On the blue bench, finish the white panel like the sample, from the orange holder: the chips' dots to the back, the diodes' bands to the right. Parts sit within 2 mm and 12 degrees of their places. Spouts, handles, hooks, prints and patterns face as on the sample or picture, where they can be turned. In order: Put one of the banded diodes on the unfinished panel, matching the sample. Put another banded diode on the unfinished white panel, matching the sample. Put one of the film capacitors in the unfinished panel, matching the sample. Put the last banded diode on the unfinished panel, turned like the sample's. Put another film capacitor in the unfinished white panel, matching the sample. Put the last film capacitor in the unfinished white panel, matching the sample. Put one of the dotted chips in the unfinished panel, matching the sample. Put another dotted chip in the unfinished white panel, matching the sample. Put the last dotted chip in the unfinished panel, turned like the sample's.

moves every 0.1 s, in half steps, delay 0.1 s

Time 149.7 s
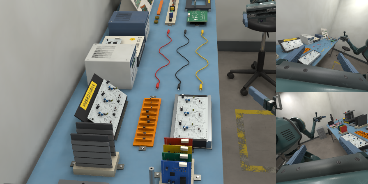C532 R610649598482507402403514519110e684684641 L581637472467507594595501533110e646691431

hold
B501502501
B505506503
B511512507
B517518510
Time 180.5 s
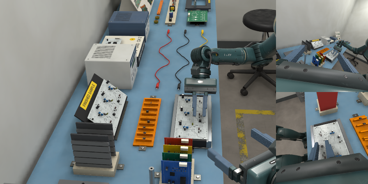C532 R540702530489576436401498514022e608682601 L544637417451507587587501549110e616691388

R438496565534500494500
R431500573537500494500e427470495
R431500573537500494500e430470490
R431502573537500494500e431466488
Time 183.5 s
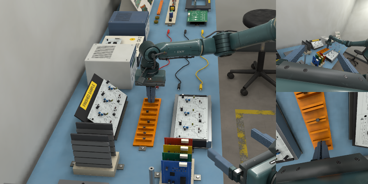C532 R501712570499600503401499514002e574666591 L544637417451507587587501549110e616691388

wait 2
R500500500
R500494500
R502478499500502500500
R503462497500508500500
R512452495500530500500
R526450490500554500500e506486519
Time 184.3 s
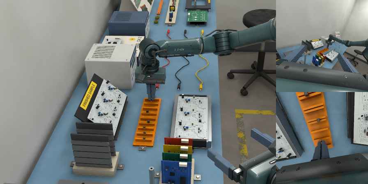C532 R502707570499600503402499519002e574664592 L544637417451507587587501549110e616691388

R539460484499580498500e515474535
R548470482499596498500e520464544
R552484481499606498500e523476538
R554494479499608498500e528488532
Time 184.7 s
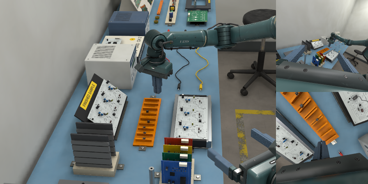C532 R509700567500600502422498563002e576660598 L544637417451507587587501549110e616691388

R554500479499608498500e528502523
R552500481500608500500e527496524
R552500481500608500500e527500522
R551500482500608500500
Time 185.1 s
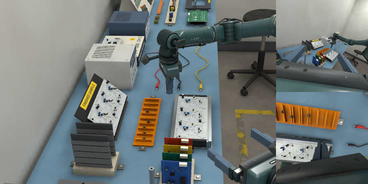C532 R522699563500600501498499600002e584659606 L544637417451507587587501549110e616691388

R552500481500608500500e526504514
R552500481502608499500e523496517
R551498479503608500500
R552500481503606500500e518498511
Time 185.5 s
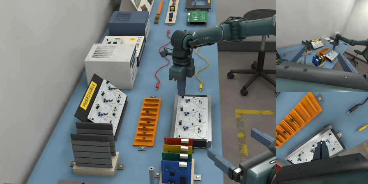C532 R532699559499600500568501573002e589659609 L544637417451507587587501549110e616691388

R552502481503606500500e518498511
R551506482502604499500e517504507
R542514484502586499500
R530522489502564499500
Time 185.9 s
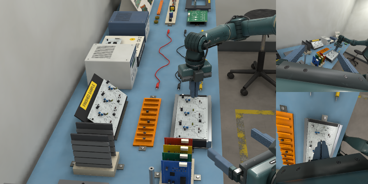C532 R543700555499600502600501509002e592660610 L544637417451507587587501549110e616691388

R516528494500538500500
R506526498
R500518500
R500510500
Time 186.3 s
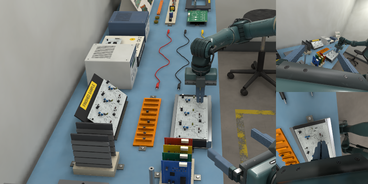C532 R546705554499600502599501486002e594663610 L544637417451507587587501549110e616691388

hold
R500502500
hold
hold
R500504500
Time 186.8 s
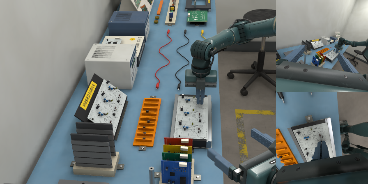C532 R546706554499600502599501486002e595663610 L544637417451507587587501549110e616691388

R498506501498502501500
R498508501496502501500
R500506503
R500504500497500500500
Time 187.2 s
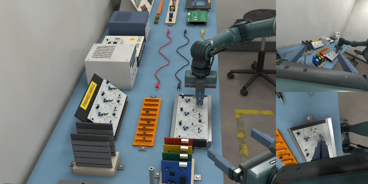C532 R546707554498600500599502485002e595663611 L544637417451507587587501549110e616691388

R500504500
R500502500
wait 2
R500504500
R500508500
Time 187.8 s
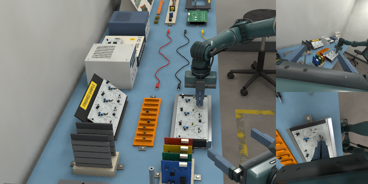C532 R546708554499600500599501485002e596663611 L544637417451507587587501549110e616691388

R500508500
R500506500
R500504500
R500504500
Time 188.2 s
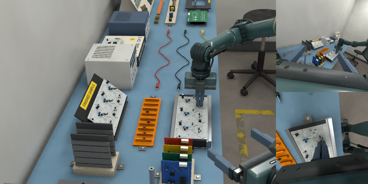C532 R546709554499600500599501485002e596663611 L544637417451507587587501549110e616691388

hold
hold
R500504500500500500519
hold
hold
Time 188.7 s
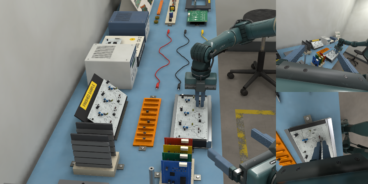C532 R546709554499600500599501485015e597663611 L544637417451507587587501549110e616691388

hold
hold
hold
R496502501
R496498501
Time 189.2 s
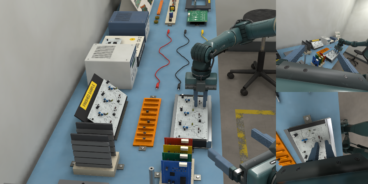C532 R546709554499600500599501485020e596663611 L544637416451507587587501549110e616691388

R496488501
R497472500
R486464499
R465464499
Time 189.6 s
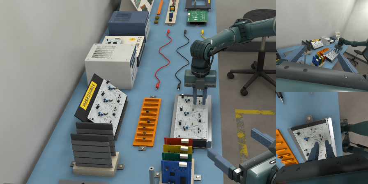C532 R545705554498600500599502485021e595662611 L544637417451507587587501549110e616691388

R439472497
R418484495
R404494494
R398500493
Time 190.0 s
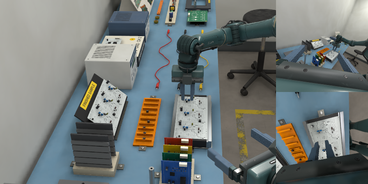C532 R529700553499600500599501485021e584663604 L544637417451507587587501549110e616691388

R398504493
R398510493
R401518493
R404528494
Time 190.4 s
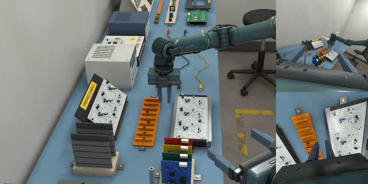C532 R511701552499600500599501485021e574662595 L544637417451507587587501549110e616691388

R424534495
R452534497
R479526500
R493516501
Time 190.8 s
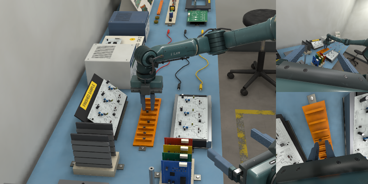C532 R497707550499600501599501486021e566660585 L544637417451507587587501549110e616691388

hold
R500504500
hold
hold
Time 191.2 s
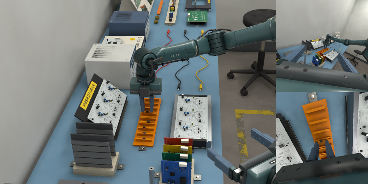C532 R497709551498600501599502486021e566661584 L544637417451507587587501549110e616691388

hold
R500504503
R500510506497498500500
R501512507
R500510506
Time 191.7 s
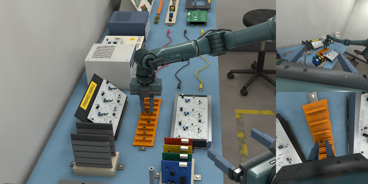C532 R497711552498600500599502486021e566662585 L544637417451507587587501549110e616691388

R498506504
R500506503
hold
hold
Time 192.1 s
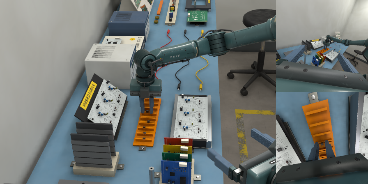C532 R497712552499600500599501486021e566662585 L544637417451507587587501549110e616691388

hold
R500500500500500500479
hold
hold
hold
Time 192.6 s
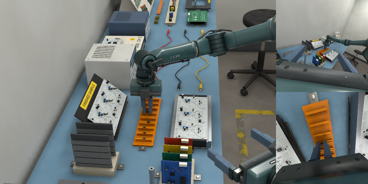C532 R497712552498600500599501486008e566662585 L544637417451507587587501549110e616691388

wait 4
R500496500
R500490500
R502478499500496500500
R505466493500488500500
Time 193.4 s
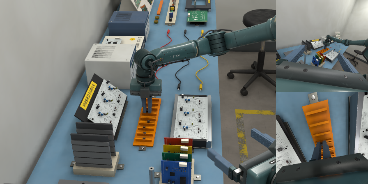C532 R497710552498600500599501487008e566661585 L544637417451507587587501549110e616691388

R518456481500462500500
R530454468498436501500
R543466457497412500500
R546480452499402498500
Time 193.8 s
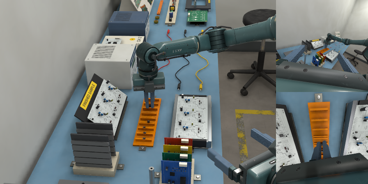C532 R502702547498600499598502520008e567658588 L544637417451507587587501549110e616691388

R549490449499398498500
R550496448497396500500
R550498448497394500500
R549500449500394500500
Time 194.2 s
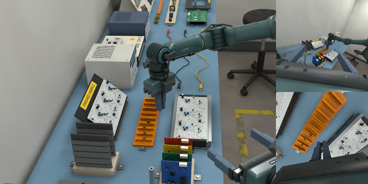C532 R511700538500600499566501575008e567658589 L544637417451507587587501549110e616691388

R549500449500396500500
R550500448500396500500
R550498448499396498500
R550498448499396498500
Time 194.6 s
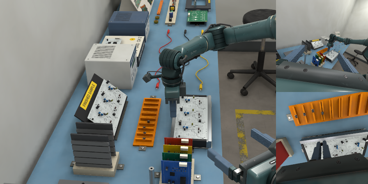C532 R522700526501600501488499599008e565657587 L544637417451507587587501549110e616691388

R549498449498394501500
R549500449498394501500
R549502449498396501500
R547506451498402501500
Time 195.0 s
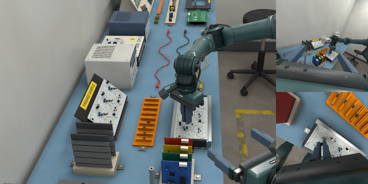C532 R532700517500600502429499571008e563656584 L544637417451507587587501549110e616691388

R538514459498418501500
R527522471500440500500
R514526485500468500500
R506526495
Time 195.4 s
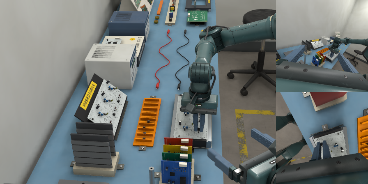C532 R540703509499600503402498519008e561656580 L544637417451507587587501549110e616691388

R502520499
R500512500
R498504501500500500500
hold
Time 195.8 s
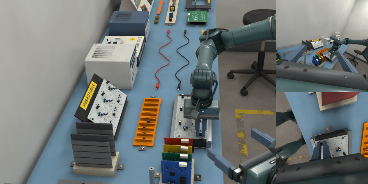C532 R540707508499600503401498514008e561657579 L544637417451507587587501549110e616691388

R500500500
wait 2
R498502501
R497504503
R497506505
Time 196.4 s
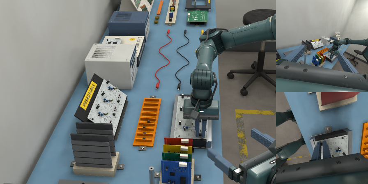C532 R540708508499600503401498514008e561658580 L544637417451507587587501549110e616691388

R498506504
hold
R498502501
R498502501
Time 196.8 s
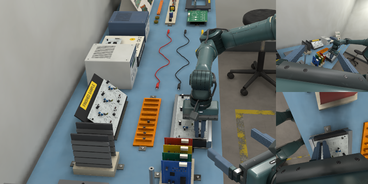C532 R540708509499600503401498514008e562658580 L544637417451507587587501549110e616691388

hold
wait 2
R500502500
R500504500
R500506500
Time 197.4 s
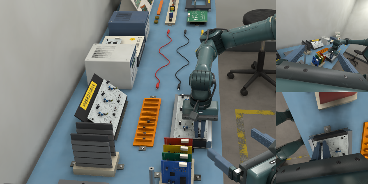C532 R540709509499600503401498514008e562658580 L544637417451507587587501549110e616691388

hold
hold
R500502500499500498514
hold
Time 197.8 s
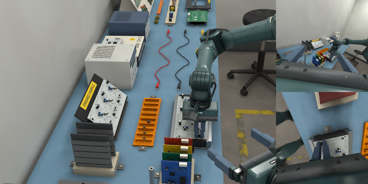C532 R540709509499600502401499514012e562658580 L544637417451507587587501549110e616691388

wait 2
R500500500
R500496500
R498486501
R497472503
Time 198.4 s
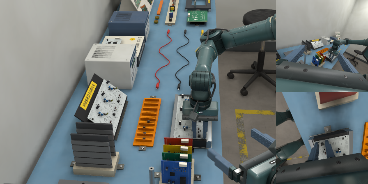C532 R540709509499600502401499514022e562658580 L544637417451507587587501549110e616691388

R487464509
R467464521
R447472536
R429484549
